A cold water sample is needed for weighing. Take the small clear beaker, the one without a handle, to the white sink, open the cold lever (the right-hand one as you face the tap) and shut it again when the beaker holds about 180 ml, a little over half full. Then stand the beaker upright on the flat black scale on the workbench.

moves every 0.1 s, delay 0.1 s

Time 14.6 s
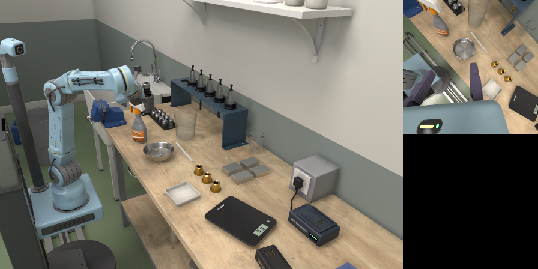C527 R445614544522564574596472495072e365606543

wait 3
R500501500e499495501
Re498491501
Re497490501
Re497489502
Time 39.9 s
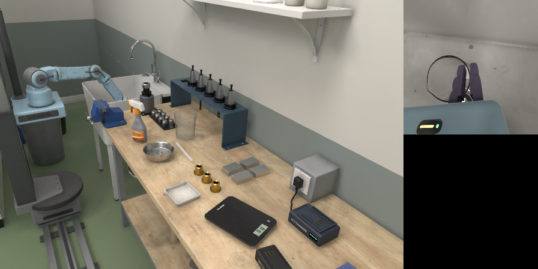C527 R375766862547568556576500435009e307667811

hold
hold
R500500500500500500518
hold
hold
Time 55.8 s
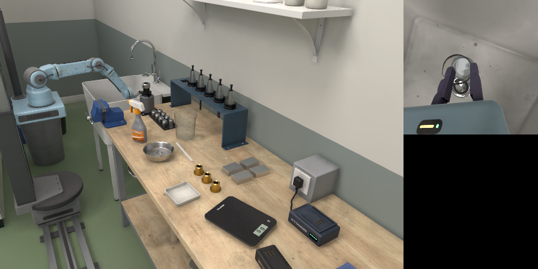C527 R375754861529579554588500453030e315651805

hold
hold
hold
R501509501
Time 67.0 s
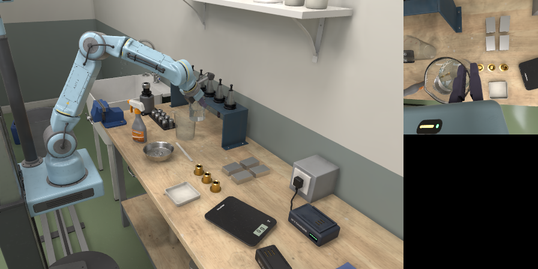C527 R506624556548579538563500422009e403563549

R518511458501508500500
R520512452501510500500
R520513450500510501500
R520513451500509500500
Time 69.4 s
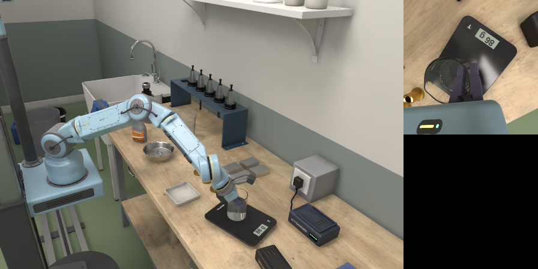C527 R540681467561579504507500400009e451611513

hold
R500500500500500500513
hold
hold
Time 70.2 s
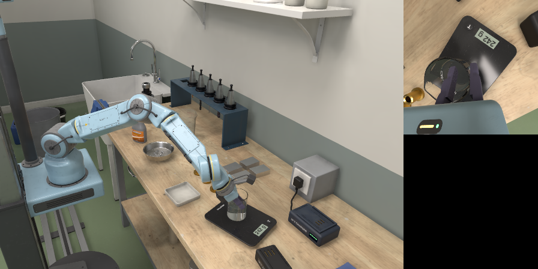C527 R540681467561579504507500400025e451611514

R496472499
R492466498500500500505
R485464498
R477464498500500500505
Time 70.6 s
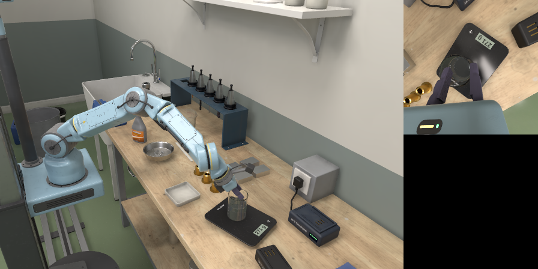C527 R537668467561579504507500400036e448605515

R472465497
R472468497500500501503
R477475498
R483481499
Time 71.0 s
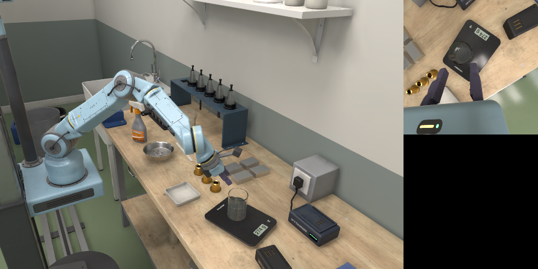C527 R526653466561579504507500400044e439591517

R489487499
R493492500
hold
hold
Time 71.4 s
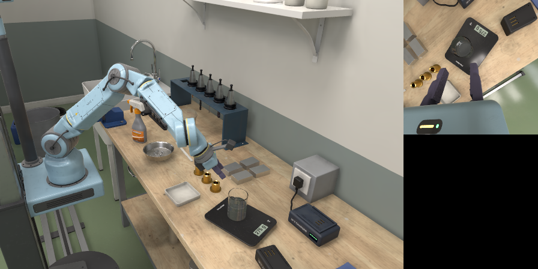C527 R521648466561579504507500400044e434585518

hold
hold
hold
hold
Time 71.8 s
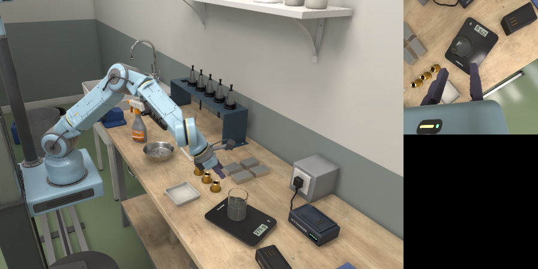C527 R521649466561579504507500400044e434585518

hold
hold
hold
hold
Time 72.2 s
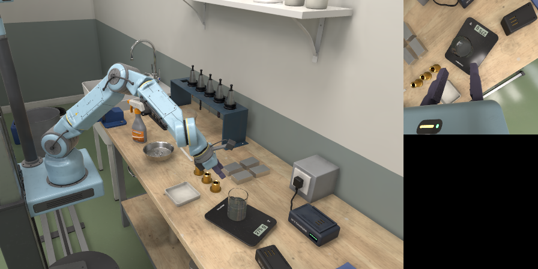C527 R521649466561579504507500400044e434585518

hold
hold
hold
hold
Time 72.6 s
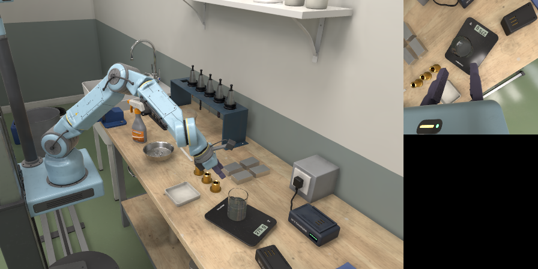C527 R521649466561579504507500400044e434585518

hold
hold
hold
hold
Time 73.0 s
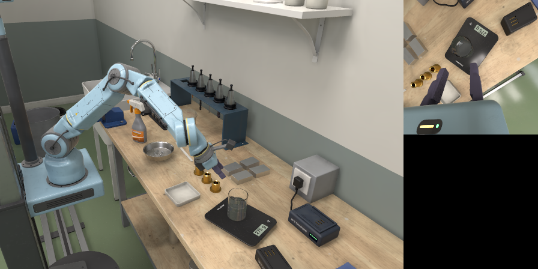C527 R521649466561579504507500400044e434585518

done
